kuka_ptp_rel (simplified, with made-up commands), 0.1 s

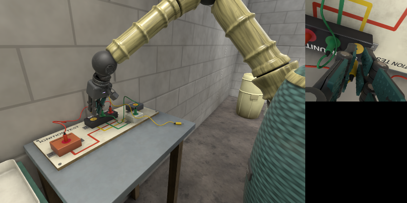R joints 144 12 33 106 -69 -43 82, 802 -54 941, 43 -9 -90, 22 98 1, 12. Torso joints 475. Camera 316 399 1221, 39 -85 -36, -91 -42 2

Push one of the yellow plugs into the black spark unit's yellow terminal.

PTP_REL {A1 -0.22, A2 -0.15, A3 -0.21, A4 0.14, A5 -0.42, A6 0.36, A7 0.46}
GRIP(0.0)
